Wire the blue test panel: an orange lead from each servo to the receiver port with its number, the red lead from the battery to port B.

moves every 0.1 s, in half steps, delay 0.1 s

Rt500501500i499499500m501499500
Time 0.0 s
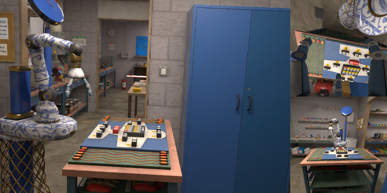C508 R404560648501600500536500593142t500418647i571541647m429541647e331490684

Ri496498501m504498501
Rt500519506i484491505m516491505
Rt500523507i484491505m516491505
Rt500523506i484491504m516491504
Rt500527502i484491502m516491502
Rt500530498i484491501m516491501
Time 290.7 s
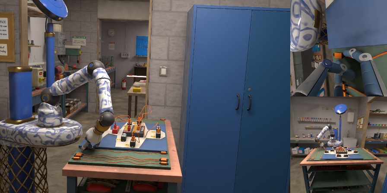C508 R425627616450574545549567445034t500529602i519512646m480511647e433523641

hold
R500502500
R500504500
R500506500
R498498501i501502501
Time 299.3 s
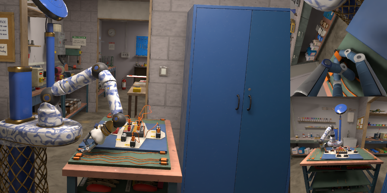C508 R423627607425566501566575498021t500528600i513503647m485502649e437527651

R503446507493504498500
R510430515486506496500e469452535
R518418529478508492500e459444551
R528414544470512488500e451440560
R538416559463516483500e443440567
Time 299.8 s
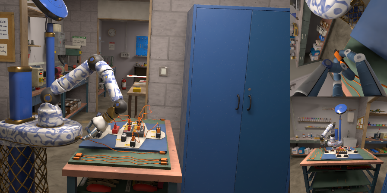C508 R426610611428570496569571486021t500528600i513503647m485502649e430516658

R543420573456520481500
R552428584454524478500
R559436592454526475500
R561444595455526472500
R561450597456526471500
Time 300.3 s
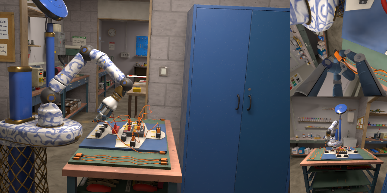C508 R441589634443579478574538444021t500528600i513503647m485502649e412501678

R563456601458526470500e469504566
R565462602459528469500e480516568
R564468605461528467500e487524567
R565470602462528466500e493532568
R565470602464526462500
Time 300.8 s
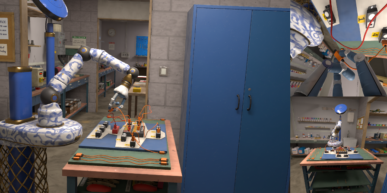C508 R457580658458582461564496423021t500528600i513502647m485502649e407504692

R566472604466526461500
R565474602467528460500
R562482596469528458500
R554500582470526457500
R545522572473524457500
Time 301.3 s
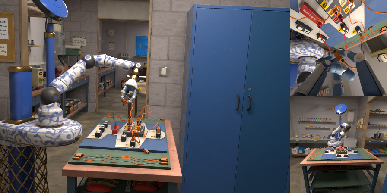C508 R476573686478579443530449419021t500528600i513502647m485502649e409520711

R533550553476522460500
R525572537480518465500
R514592520484514474500
R506602508488510482500
R501598502494506489500e497552528
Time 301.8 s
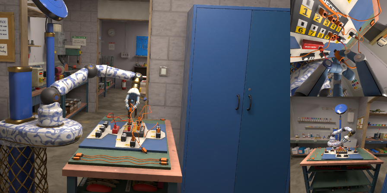C508 R482593695489572432501431427021t500528600i513502647m485502649e410536721

R500586500498502494500
R499566498
R499548498
R500532500
R500520500
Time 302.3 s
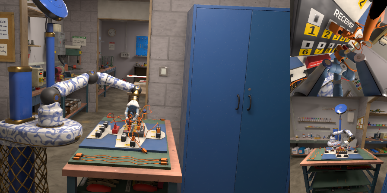C508 R482609695491571431498430428021t500528600i513502647m485502649e410543725

R500508500
hold
hold
hold
R500504500500502500500
R501510502497504500500
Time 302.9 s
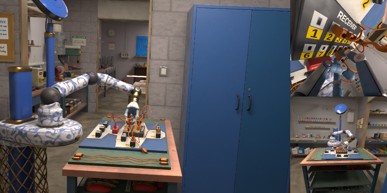C508 R482611695491572431498431428021t500528600i513502647m485502649e411545725

R501512502
R500512500498502501500
R499512498
R500514500
R500516500
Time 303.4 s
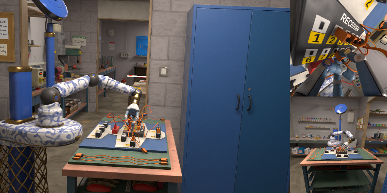C508 R482614696489571430497429429021t500528600i512503647m485503649e412548725

R500520500
R500522500
R500520500
R500514500
R500508500
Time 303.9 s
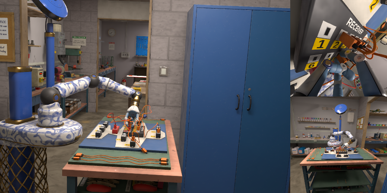C508 R482617696489570430497429429022t500528600i512505647m485505649e413550725

R499502498
R499496498
R499494498
Rt500501501i487497494
Rt500501502m514498494
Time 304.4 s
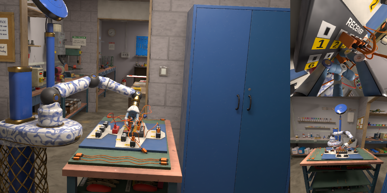C508 R482617696489571430497429429022t500528600i512503647m485503649e413549725

hold
Ri505503500m494504501
Rt500499498i506504499m493504499
Ri506504499
Ri507504499m495503499
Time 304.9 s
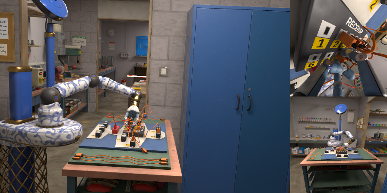C508 R482616696489571430497430429029t500528601i517506646m480506648e413549725

Ri505504501m499503500
Ri502504501m501503499
Rt500500501m502503499
Rt500501502
Ri499501500
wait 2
R500486500
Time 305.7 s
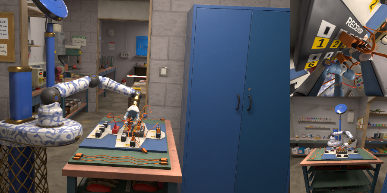C508 R482616696489571430497430429034t500529602i520511646m480511647e413549725

R500474497
R498470494
R497476493
R499484496
hold
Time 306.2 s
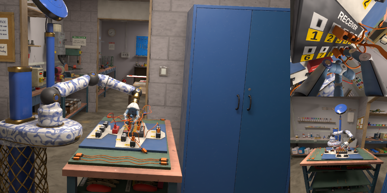C508 R482611695489571430497430429034t500529602i520511646m480511647e412545724

hold
hold
Ri493496501m508496499
Ri486492493m514493493
Ri486492493m514493493
Ri486492492m514493492
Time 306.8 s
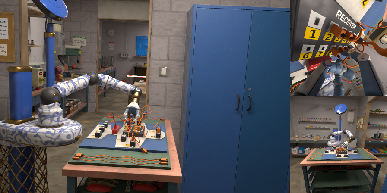C508 R482610695489571430497430429025t500529602i515508646m486508646e412545724

Ri487493491m513493491
Ri487494491m513494491
hold
Rt500499499i488497493
Rt500499497m512497493
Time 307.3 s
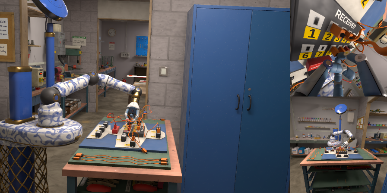C508 R482610695489571430497429429013t500528600i507502640m492502640e412545724

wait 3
R499504498
R500506497
R500510500
R501514502
R500514503t500501502
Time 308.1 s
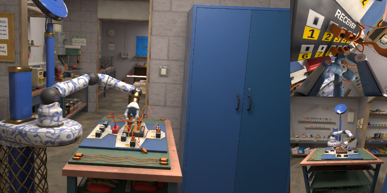C508 R482611695489571430497429429013t500528599i507502640m492502640e412546724

R500512500t500500499
Ri488495493m512494492
Rt500499499
R500508500
R500504500t500500501i489494493
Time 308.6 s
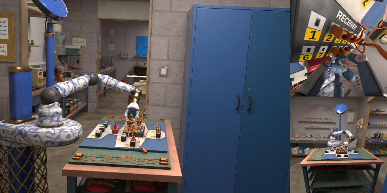C508 R482611695489570430497429429014t500527599i507504641m492504641e412546724

R500502500
R500502500
hold
Rt500501502
hold
Rt500500499i507504502m496503500
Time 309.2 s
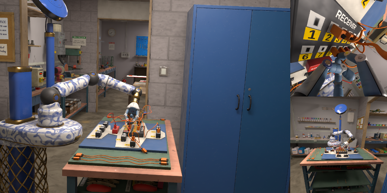C508 R482611695489571430497429429014t500528601i507503640m492503641e412546724

Ri506504499m494504499
Ri506504499m494504499
Ri506504499m493503499
Ri511506504m490506504
Rt500500501i507504504m494504504
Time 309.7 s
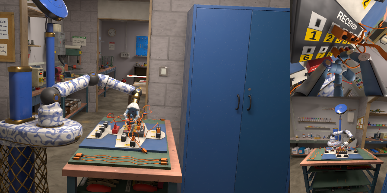C508 R482611695489571430497430429024t500528599i514507640m485507639e412546724

Rt500500502i502502504m499502504
Ri500501503m501501503
Rt500501502i500501503m501501503
Rm499501502
hold
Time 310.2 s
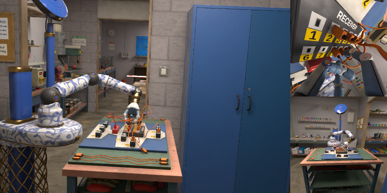C508 R482611695489571430497430429034t500529602i520512646m480511646e412546724

Rm500500501
hold
R500498500
R500492503
R502484509502500499500
R504468520506500498500
R504450533512500498500
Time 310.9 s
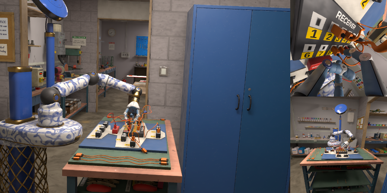C508 R482609696489571431497430429034t500529602i520512647m480511647e412545724

R506430546526500497500
R510416556542500494500
R508412555553500493500e487416462
R508416548555500492500
R506436533546500494500
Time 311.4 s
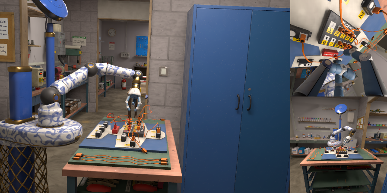C508 R484590710494590458494457410034t500529602i520512647m480511647e410530718

R502458519532502495500
R502480509516502497500
hold
hold
hold
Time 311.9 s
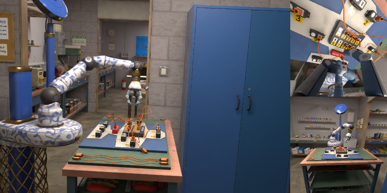C508 R485583714496597476493476403034t500529602i520512647m480511647e408520712

R499500493501494502500
R501502486501486502500
R504502476501476504500
R508502468502466506500
R509502454503456510500
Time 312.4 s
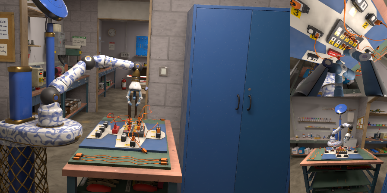C508 R486583710497597477509477403034t500529602i520512647m480511647e408517709

R512502444503446510500
R512502439503438510500
R512504436503432513500
R513504433503432513500
R513504433503432513500e506482467
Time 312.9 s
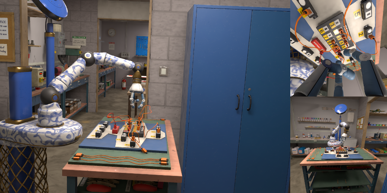C508 R489584695499598478557483420034t500529602i520512647m480511647e409512702

R513504433502432512500
R514504435502430512500
R514504435502432512500
R513504433499432511500
R513504433499432511500
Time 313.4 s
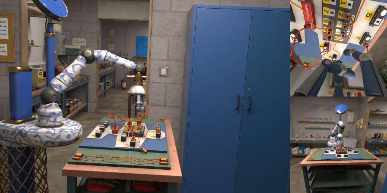C508 R493586676502598479597493475034t500529602i520512647m480511647e412507690

R514504435500432510500
R513504433500430510500
R511504434499430511500
R512504436499432511500
R514504435499432511500
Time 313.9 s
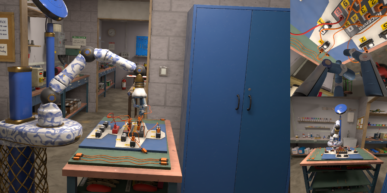C508 R496587660504598480595502531034t500529602i520512647m480511647e415505681

R514504432498430510500e511500463
R513504433498430510500e512500464
R512504436498432510500
R514504435498432510500
R514508435498430510500
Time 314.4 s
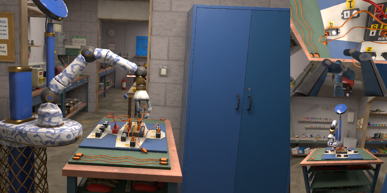C508 R500588641507598481553512584034t500529602i520512647m480511647e419505667

R512510436496432508500
R511516440496432508500
R512522444496430508500
R511532450495430507500
R508540455495432507500
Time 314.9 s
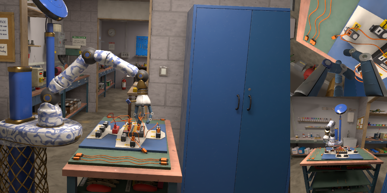C508 R503592626509598483498517598034t500529602i520512647m480511647e422506658

R505546462495436507500
R506552467495442507500
R505558475494452505500e516522482
R503556482495462504500e517522486
R503548487498476501500e514518489
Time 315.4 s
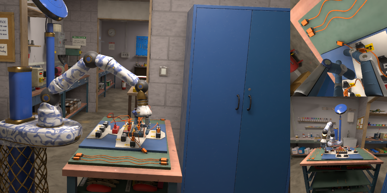C508 R504606618512598483448520583034t500529602i520512647m480511647e425511649

R501542492500486500500
R500530497
R500518500
R500508500
hold
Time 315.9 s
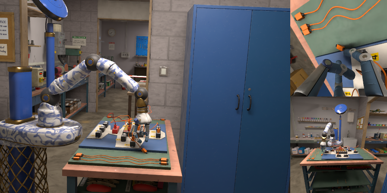C508 R505615616513598484440520578034t500529602i520512647m480511647e429515647

hold
hold
R500496500500506500500
R499494498502514496500
R499492498505532493500
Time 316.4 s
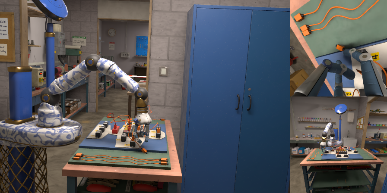C508 R505614616513598484444521581034t500529602i520512647m480511647e428515647

R499494498508548491500
R499498498511558488500
R496500498513564487500
R496498498514568489500
R497498500514568489500
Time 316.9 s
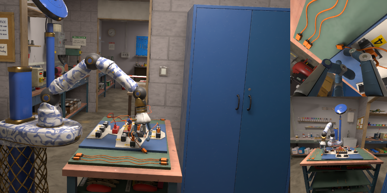C508 R504613616516598487495514599034t500529602i520512647m480511647e428514649

R497500500514566489500
R496500498515568490500
R497500497515568490500e503500516
R497500500515568490500
R497498500515566490500
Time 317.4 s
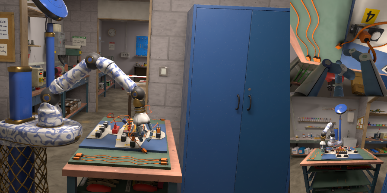C508 R504614616518598490555498584034t500529602i520511647m480511647e428513653

R496500498517566492500
R496500498517568492500
R496500498517568492500
R497498500518566493500
R497500497519566492500
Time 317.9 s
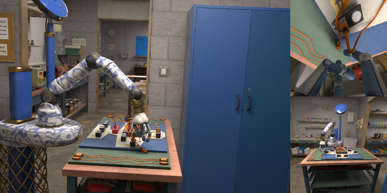C508 R503613615521597493592483535034t500529602i520511647m480511647e428513655

R497500497519566492500
R496500498518566493500e501502514
R496498498519566495500
R497500500521566494500
R496500498521566494500
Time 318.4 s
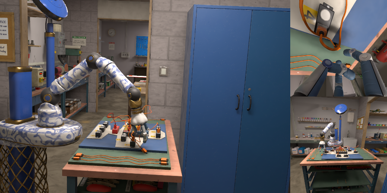C508 R502613615525597497593475472034t500529602i520511647m480511647e428513657

R496500498519566495500
R497500497520566496500
R497500497523566497500e504506512
R496500498523566497500
R497500500520566496500
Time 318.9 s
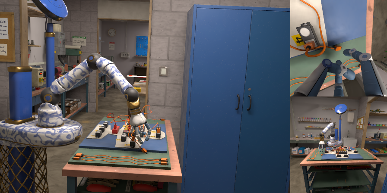C508 R501614614528596500558483420034t500529602i520511647m480511647e429514659

R497500500522566498500
R496498498523566497500
R496500498523566497500
R497500497524566498500
R499500498524564498500
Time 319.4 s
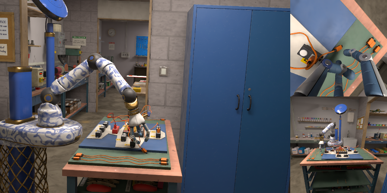C508 R501614614531595502501502400034t500529602i520511647m480511647e429514661

R497500497524564498500
R496500498526564500500e504506512
R497500500526566500500
R497500500526564500500
R496498498527564501500
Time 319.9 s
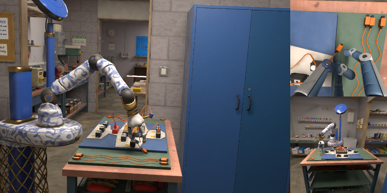C508 R500614614534594505450522416034t500529602i520511647m480511647e430516663

R496498498527564501500
R497500500527564501500
R496500498527564501500
R497500497528564503500e505508506
R497500497528564503500
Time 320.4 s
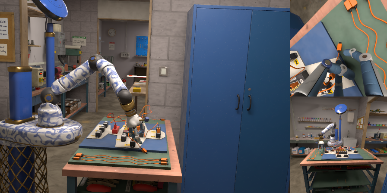C508 R499613614537593507414537466034t500529602i520511647m480511647e430516663

R496500498528562503500
R496498498528560503500
R499498498527556504500
R499500498521542504500
R499500498514528501500
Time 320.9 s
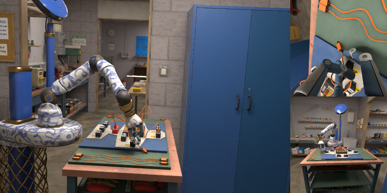C508 R499613613539591510410536525034t500529602i520511647m480512647e431517664

R499500498506514501500
hold
hold
R507512505503502500500e511514504
R513526507504506502500
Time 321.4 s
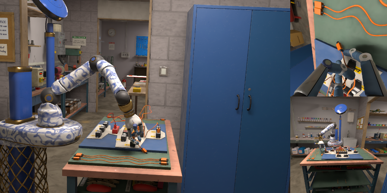C508 R499614613540591510413534534034t500529602i520511647m480511647e431517664

R520536509504508502500
R519536508506508501500
R511530504
R506522501
R503514500
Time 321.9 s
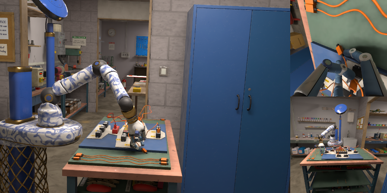C508 R503623615539591512414532540034t500529602i520511647m480511647e436524663

R502510499
hold
R500502500
hold
hold
Ri493496501m508495500
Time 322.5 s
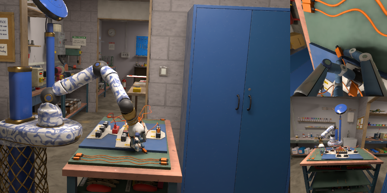C508 R503624615540591512414532540034t500529602i520511647m480511647e436525663

Ri488493496m512493495
Ri488493495m513493495
Ri486492493m513492493
Ri487493492m513493493
Ri489494494m511494494
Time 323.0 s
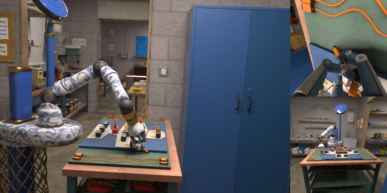C508 R503624615540591512414532540014t500529602i508504643m493503642e436525663

Ri488495493m512495493
Rt500499499i489496494m511497494
Rt500499497i490497495m509498495
Rt500499498m509499496
Ri490499496m508500496
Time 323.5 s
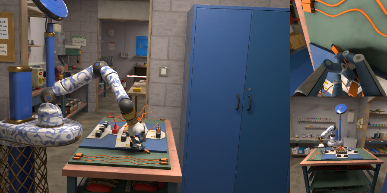C508 R503624615540591512414532540010t500528600i506499642m495499641e436525663

hold
Rt500500501i489498494m511498493
Ri486496490m514496490
Rt500500501
Rt500501502i486496490
Ri486497490m515498490
Rt500500498i485497490m515498490
hold
Rt500499498
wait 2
